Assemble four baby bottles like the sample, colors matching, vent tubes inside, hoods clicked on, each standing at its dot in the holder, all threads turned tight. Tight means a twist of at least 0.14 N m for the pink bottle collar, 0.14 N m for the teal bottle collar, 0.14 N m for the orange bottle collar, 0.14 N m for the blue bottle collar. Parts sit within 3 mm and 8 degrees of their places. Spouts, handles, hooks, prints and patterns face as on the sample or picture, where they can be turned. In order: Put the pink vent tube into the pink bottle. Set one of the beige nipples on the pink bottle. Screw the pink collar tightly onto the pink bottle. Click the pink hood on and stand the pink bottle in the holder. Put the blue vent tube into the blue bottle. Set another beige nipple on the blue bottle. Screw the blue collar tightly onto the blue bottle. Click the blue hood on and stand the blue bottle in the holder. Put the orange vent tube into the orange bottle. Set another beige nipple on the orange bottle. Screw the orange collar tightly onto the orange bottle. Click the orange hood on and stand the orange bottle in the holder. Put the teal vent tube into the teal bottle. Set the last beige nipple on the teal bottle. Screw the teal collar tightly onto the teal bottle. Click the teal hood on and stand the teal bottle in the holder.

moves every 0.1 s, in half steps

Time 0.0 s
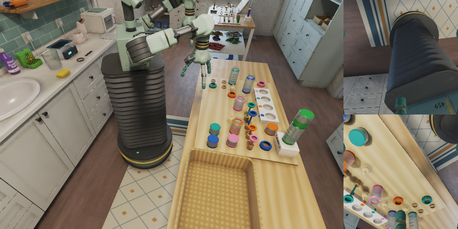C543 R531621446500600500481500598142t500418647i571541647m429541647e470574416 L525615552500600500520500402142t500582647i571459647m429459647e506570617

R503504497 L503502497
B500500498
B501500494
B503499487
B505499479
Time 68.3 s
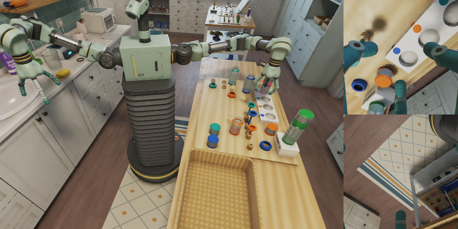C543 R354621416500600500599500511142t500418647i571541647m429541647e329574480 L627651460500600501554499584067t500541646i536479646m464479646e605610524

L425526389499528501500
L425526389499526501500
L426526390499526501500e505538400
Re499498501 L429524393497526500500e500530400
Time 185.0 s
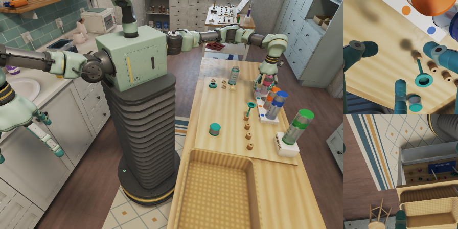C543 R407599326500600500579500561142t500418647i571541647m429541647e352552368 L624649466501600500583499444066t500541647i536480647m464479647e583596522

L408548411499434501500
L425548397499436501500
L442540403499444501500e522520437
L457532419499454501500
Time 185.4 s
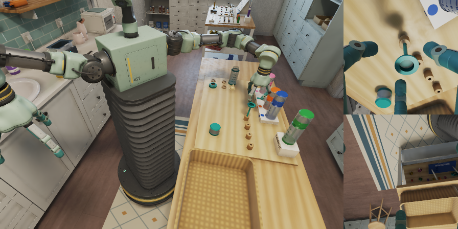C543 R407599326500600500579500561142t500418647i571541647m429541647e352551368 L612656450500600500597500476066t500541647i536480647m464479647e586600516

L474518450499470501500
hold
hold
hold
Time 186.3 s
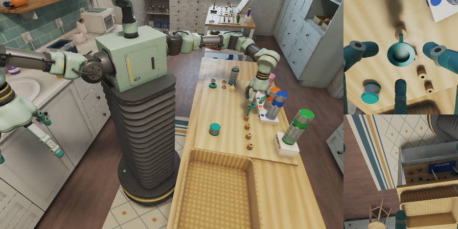C543 R407599326500600500579500561142t500418647i571541647m429541647e352552368 L610659445500600500599500485063t500539647i534480647m466480647e587602511

L500534500t500495499i494503499m506504499
L499528501t500499500i500500501m499500500
Lt500499500
hold
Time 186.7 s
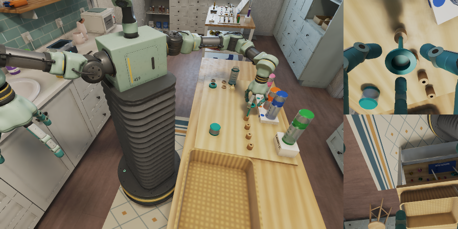C543 R407599326500600500579500561142t500418647i571541647m429541647e352552368 L610663445500600500599500485057t500537646i532482647m469482646e587604511

hold
hold
Lt500492500i492505499m507504500
Lt500489500i489506499m510506500
Lt500489500i489506499m510506500
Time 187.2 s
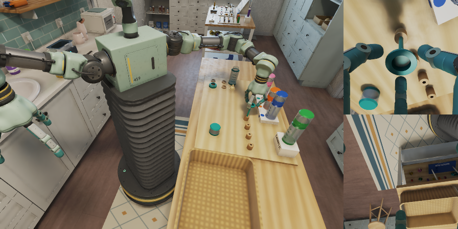C543 R407599326500600500579500561142t500418647i571541647m429541647e352552368 L610664445500600500599500485047t500531646i527484647m472484646e587604511

Lt500499500i498501500m502501500
Lt500497499i495503498m505503498
hold
Lt500495499i494503498m506503498
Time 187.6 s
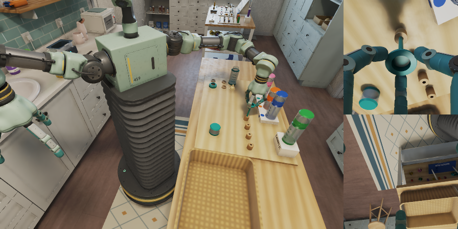C543 R407599326500600500579500561142t500418647i571541647m429541647e352552368 L610663445500600500599500485039t500528646i524487646m476486646e587604511

hold
L499484501
L499454501500496500500
L500418508500486500500
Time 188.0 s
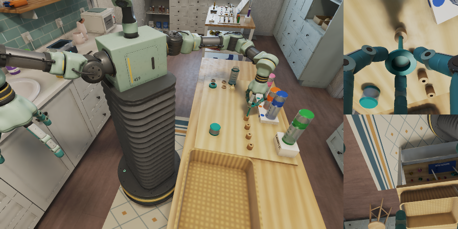C543 R407599326500600500579500561142t500418647i571541647m429541647e352552368 L610661445500600500599500486038t500527646i523487646m476486646e587603511

L500390520500470500500
L501382544500458500500
L501390572500450500500
L502414602500446500500
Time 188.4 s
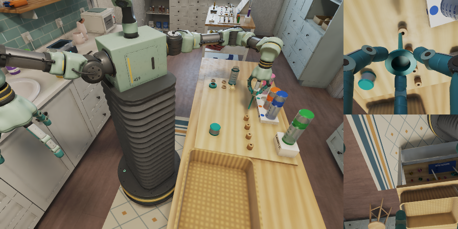C543 R407599326500600500579500561142t500418647i571541647m429541647e352552368 L610643450500600500600500505038t500527646i523487646m476486646e586596515

L503440623500446500500
L504460636501446501500
L503472640501446501500
L501476641501446501500
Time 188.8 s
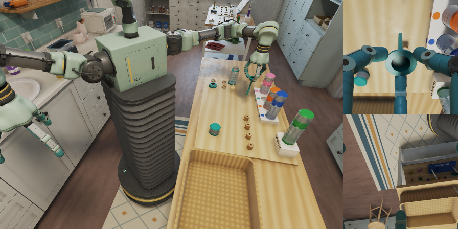C543 R407599326500600500579500561142t500418647i571541647m429541647e352552368 L611634471500600500593500536038t500527646i523487646m476486646e579594531

L503478643500446500500
L503478643500448500500
L503478643500448500500
L503480643500446500500
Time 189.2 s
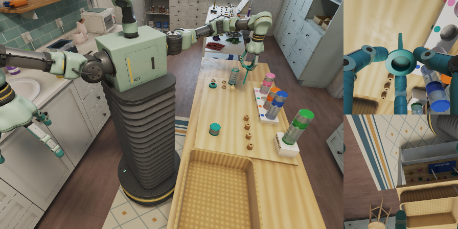C543 R407599326500600500579500561142t500418647i571541647m429541647e352552368 L611630494500600500578500562038t500527646i523487646m476486646e569593546

L503480643500446500500e434482567
L503480643500446500500e436474560
L503478643501446501500e437466553
L504480641503448500500e439460546
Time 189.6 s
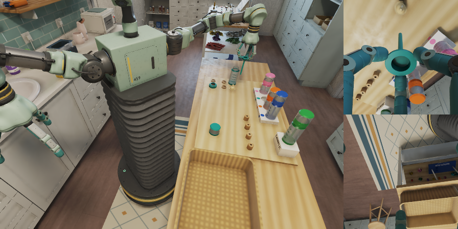C543 R407598326500600500579500561142t500418647i571541647m429541647e352551368 L612627514500600499559501581038t500527646i523487646m476486646e558589557

L503484640501448499500e446468539
L503496626501452499500
L500514603501458499500
L499522571500470500500
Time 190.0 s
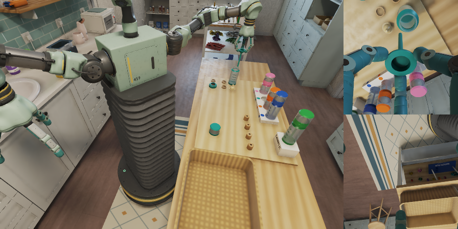C543 R407599326500600500579500561142t500418647i571541647m429541647e352551368 L612625538500600500531500595038t500527646i523487646m476486646e549586562

L500520537
hold
L500504503m504504499
hold
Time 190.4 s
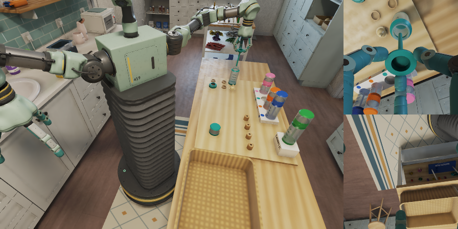C543 R407599326500600500579500561142t500418647i571541647m429541647e352551368 L612627543500600499524501597038t500527646i523487646m476486646e548587564

hold
hold
hold
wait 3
L499520499t500496498i495502499m505502498
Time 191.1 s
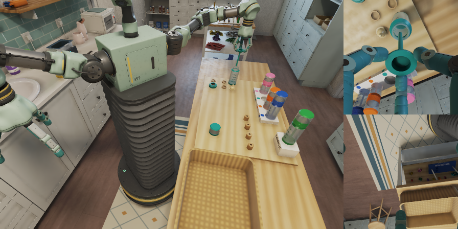C543 R407599326500600500579500561142t500418647i571541647m429541647e352551368 L612627543500600500524500597038t500527647i523487646m475487646e548587563

L499544499
L499574499
L499596499
Re501500499 L500606500e493554507
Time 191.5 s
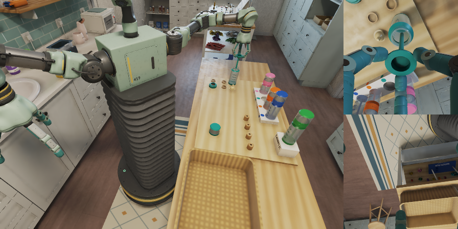C543 R407599326500600500579500561142t500418647i571541647m429541647e352551368 L612639543500600500524500597038t500527646i523486647m476486646e547591564

L499604499e493552504
L499592501e494544503
L497576500e496536501
L497558500
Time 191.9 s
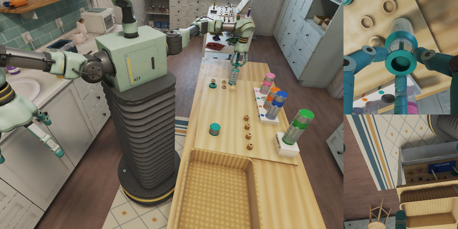C543 R407599326500600500579500561142t500418647i571541647m429541647e352552368 L612654543500600500524500597038t500527646i523486647m476486646e546599565

L497542500
L499526501
L499512501
hold
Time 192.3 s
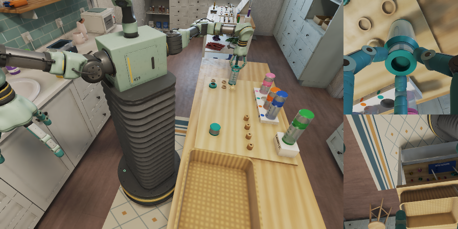C543 R407599326500600500579500561142t500418647i571541647m429541647e352552368 L612658543500600500524500597038t500527646i523486647m476486646e546601565

hold
Lt500497500i496502499m504502499
L499500501t500499500i499501500m501501500
L499498501t500501500i501500500m499500500
L499494501t500502500i502499500m498499500
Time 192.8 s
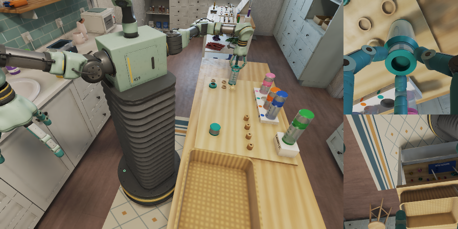C543 R407599326500600500579500561142t500418647i571541647m429541647e352552368 L612657543500600500524500597040t500528646i524486647m475486647e546601565

L500484500t500503500i503498500m497498500
L499474496500498500500t500504500i504497500m496498500
L493462479500490500500t500504500i505497500
L486460455500480500500t500504500m498498500
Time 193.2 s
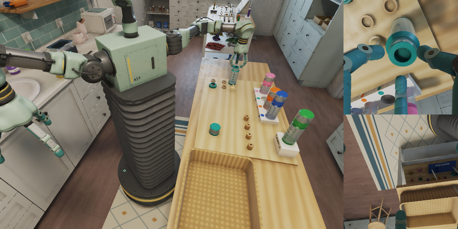C543 R407599326500600500579500561142t500418647i571541647m429541647e352552368 L612653541500600500521500598049t500532646i528483647m471484647e546599565

L481470423500462500500m499499500
L476492404500446500500m499499500e521522485
L477536408500436500500
L481580429500430500500
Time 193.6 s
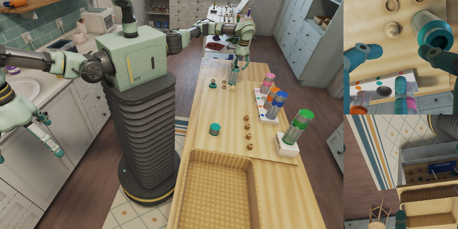C543 R407599326500600500579500561142t500418647i571541647m429541647e352552368 L609653527500600500492500600053t500534646i530482647m470483647e549602563

L488612459500430500500
L495624480500432500500
L496612493497440500500e497554491
L497590497497452500500e493552493
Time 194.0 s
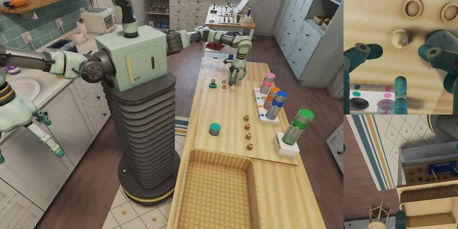C543 R407599326500600500579500561142t500418647i571541647m429541647e352552368 L608672523500600500456500590053t500534646i530482647m470483647e550610561

L497556500499470499500
hold
L499510501
hold
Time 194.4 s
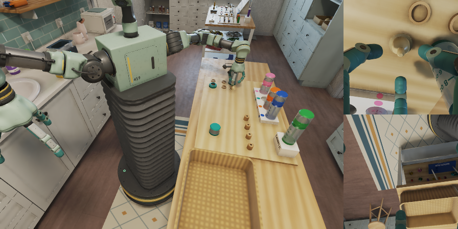C543 R407599326500600500579500561142t500418647i571541647m429541647e352552368 L608677523500600500448500585053t500534646i530482647m470483647e549615561

hold
hold
L499516501t500492500i492505500m507504500
L499530501t500499500i497502499m502501499
L499542501t500495499i493504498m507504498
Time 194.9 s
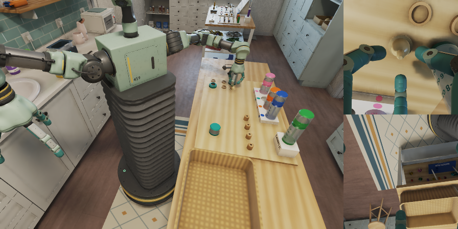C543 R407599326500600500579500561142t500418647i571541647m429541647e352552368 L608679523500600500448500585044t500530646i526485647m474485646e549616561

L500540500t500495500i495503500m504503500
L500528500t500496501i497502501m503502501
Lt500497501i498502501m502501501
Lt500499500i500501500
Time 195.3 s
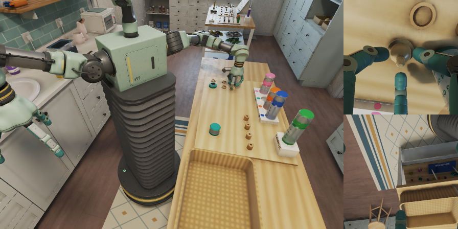C543 R407599326500600500579500561142t500418647i571541647m429541647e352552368 L608683523500600500448500586036t500526647i522487647m477487647e549617560

Lt500496498i495503498m505503498
Lt500497500i498501500m503502500
Lt500497499i496502499m503502499
Lt500495501i495502501m504502501
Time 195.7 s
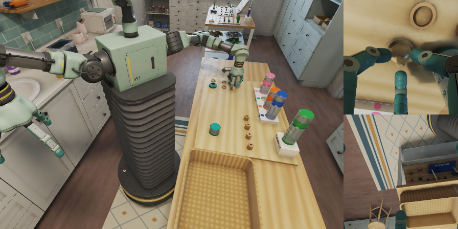C543 R407599326500600500579500561142t500418647i571541647m429541647e352552368 L608683523500600500448500586029t500523646i519489646m481489646e549617560

Lt500489500i490505500m509505500
Lm509505501
Lt500498499i497502499m503502499
Lt500495497i492505496m507504496
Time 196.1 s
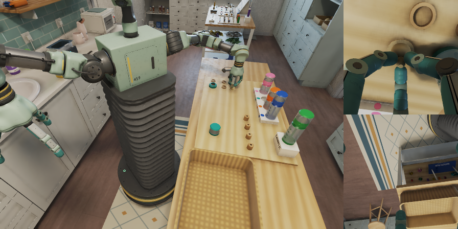C543 R407599326500600500579500561142t500418647i571541647m429541647e352552368 L608683523500600500448500586012t500514646i511493646m488493646e549617560

Lt500499500i499501499m502501499
Lt500496499i495503498m505503498
Lt500493498i493504497m509505497
Lt500492497i490506495m511506495
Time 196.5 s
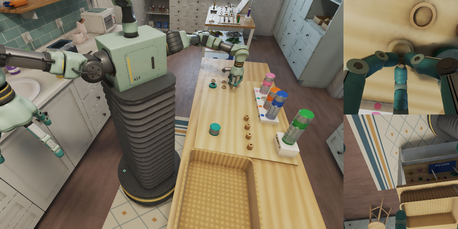C543 R407599326500600500579500561142t500418647i571541647m429541647e352552368 L608683523500600500448500586008t500513646i510494646m490494646e549617560

hold
hold
Lt500492496
hold
L499500501
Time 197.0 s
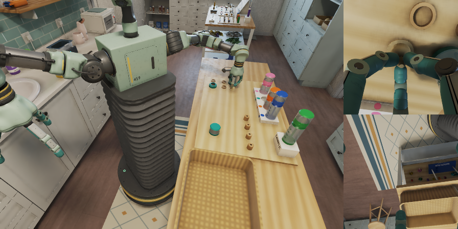C543 R407599326500600500579500561142t500418647i571541647m429541647e352552368 L608683523500600500448500586007t500512646i509494646m490494646e549617560

L499482501
L499456501
L500422500500498500500
L499394501500496500500e504462507
